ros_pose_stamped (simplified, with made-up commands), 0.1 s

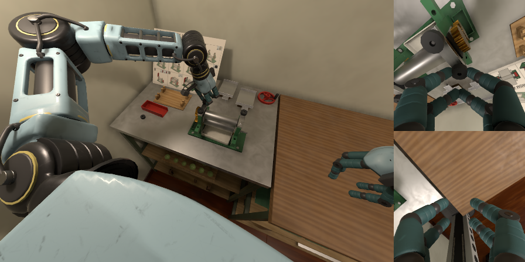R 371 -265 215, 0 0 -100, -51 -86 0, 32, tips 19 -24 131, 19 24 131, -19 24 131, -19 -25 131. L 512 194 177, 28 -14 -95, 45 89 0, 17, tips 19 17 129, 19 -17 131, -19 -5 126, -19 4 126. Base. Head 29 56. Camera 117 34 560, 49 27 -83, 48 -88 0
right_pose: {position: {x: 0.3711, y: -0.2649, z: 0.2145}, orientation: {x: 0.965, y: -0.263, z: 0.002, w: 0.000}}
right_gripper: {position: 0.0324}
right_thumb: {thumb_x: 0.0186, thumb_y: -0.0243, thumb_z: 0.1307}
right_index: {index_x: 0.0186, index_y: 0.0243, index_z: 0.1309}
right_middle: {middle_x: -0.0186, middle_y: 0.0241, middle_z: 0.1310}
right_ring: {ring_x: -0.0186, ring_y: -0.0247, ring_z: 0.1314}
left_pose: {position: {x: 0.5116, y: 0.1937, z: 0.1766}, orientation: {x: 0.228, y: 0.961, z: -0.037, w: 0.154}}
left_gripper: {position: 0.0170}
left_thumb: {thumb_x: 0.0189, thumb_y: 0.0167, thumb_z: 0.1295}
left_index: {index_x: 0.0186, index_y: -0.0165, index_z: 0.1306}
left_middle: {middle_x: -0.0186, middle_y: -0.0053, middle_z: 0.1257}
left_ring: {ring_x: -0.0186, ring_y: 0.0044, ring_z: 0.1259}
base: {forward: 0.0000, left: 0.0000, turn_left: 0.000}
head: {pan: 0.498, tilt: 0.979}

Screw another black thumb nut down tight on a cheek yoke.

right_pose: {position: {x: 0.3706, y: -0.2651, z: 0.2145}, orientation: {x: 0.965, y: -0.263, z: 0.002, w: 0.000}}
right_gripper: {position: 0.0320}
right_thumb: {thumb_x: 0.0186, thumb_y: -0.0249, thumb_z: 0.1306}
right_index: {index_x: 0.0186, index_y: 0.0241, index_z: 0.1309}
right_middle: {middle_x: -0.0186, middle_y: 0.0247, middle_z: 0.1305}
right_ring: {ring_x: -0.0186, ring_y: -0.0253, ring_z: 0.1306}
left_pose: {position: {x: 0.5034, y: 0.1864, z: 0.1771}, orientation: {x: 0.543, y: 0.823, z: -0.088, w: 0.138}}
left_gripper: {position: 0.0021}
left_thumb: {thumb_x: 0.0189, thumb_y: -0.0073, thumb_z: 0.1180}
left_index: {index_x: 0.0186, index_y: 0.0220, index_z: 0.1065}
left_middle: {middle_x: -0.0186, middle_y: 0.0182, middle_z: 0.1101}
left_ring: {ring_x: -0.0186, ring_y: -0.0196, ring_z: 0.1097}
head: {pan: 0.497, tilt: 0.979}
